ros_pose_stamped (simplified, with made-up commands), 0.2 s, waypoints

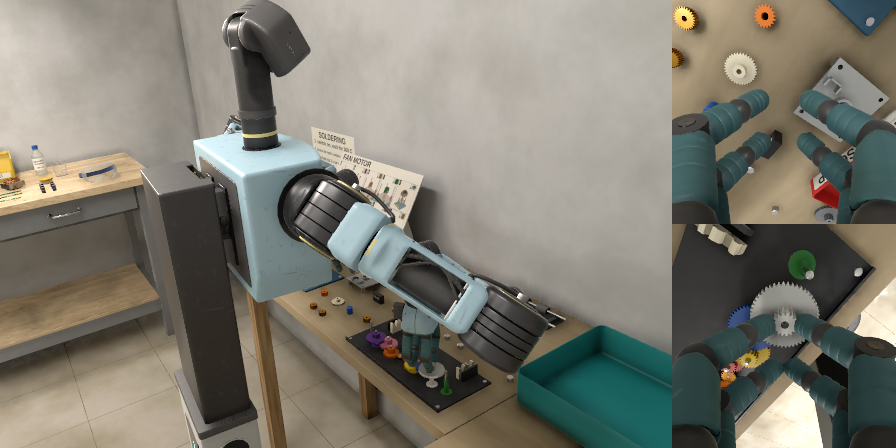R 280 -139 57, 0 0 -100, -76 -65 0, 11, tips 19 -13 131, 19 14 131, -19 8 129, -19 -9 128. L 337 277 91, 0 0 -100, 76 65 0, 20, tips 18 18 131, 19 -18 131, -19 -18 131, -19 18 131. Base. Camera -250 -930 727, 39 85 -36, 89 -45 -8
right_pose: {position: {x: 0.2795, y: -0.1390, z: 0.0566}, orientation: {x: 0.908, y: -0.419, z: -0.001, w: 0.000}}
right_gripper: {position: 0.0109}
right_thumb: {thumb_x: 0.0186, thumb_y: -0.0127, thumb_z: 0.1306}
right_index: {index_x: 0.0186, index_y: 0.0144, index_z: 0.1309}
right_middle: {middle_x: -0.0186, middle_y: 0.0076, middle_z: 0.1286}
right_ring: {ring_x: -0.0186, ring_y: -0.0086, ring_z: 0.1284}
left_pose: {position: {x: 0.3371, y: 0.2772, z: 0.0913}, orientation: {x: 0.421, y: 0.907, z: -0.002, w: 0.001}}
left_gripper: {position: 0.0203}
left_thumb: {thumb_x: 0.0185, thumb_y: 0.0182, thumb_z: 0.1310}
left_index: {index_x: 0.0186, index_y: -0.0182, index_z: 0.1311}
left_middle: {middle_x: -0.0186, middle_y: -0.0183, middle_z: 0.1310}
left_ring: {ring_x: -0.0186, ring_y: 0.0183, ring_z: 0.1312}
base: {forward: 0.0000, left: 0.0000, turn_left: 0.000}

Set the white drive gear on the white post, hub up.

right_pose: {position: {x: 0.2795, y: -0.1387, z: 0.0453}, orientation: {x: 0.908, y: -0.419, z: 0.000, w: 0.000}}
right_gripper: {position: 0.0000}
right_thumb: {thumb_x: 0.0186, thumb_y: -0.0084, thumb_z: 0.1291}
right_index: {index_x: 0.0186, index_y: 0.0075, index_z: 0.1287}
right_middle: {middle_x: -0.0186, middle_y: 0.0073, middle_z: 0.1284}
right_ring: {ring_x: -0.0186, ring_y: -0.0084, ring_z: 0.1284}
left_pose: {position: {x: 0.3369, y: 0.2772, z: 0.0913}, orientation: {x: 0.421, y: 0.907, z: -0.002, w: 0.001}}
left_gripper: {position: 0.0205}
left_thumb: {thumb_x: 0.0185, thumb_y: 0.0181, thumb_z: 0.1310}
left_index: {index_x: 0.0186, index_y: -0.0183, index_z: 0.1311}
left_middle: {middle_x: -0.0186, middle_y: -0.0180, middle_z: 0.1306}
left_ring: {ring_x: -0.0186, ring_y: 0.0180, ring_z: 0.1308}
base: {forward: 0.0000, left: 0.0001, turn_left: 0.000}
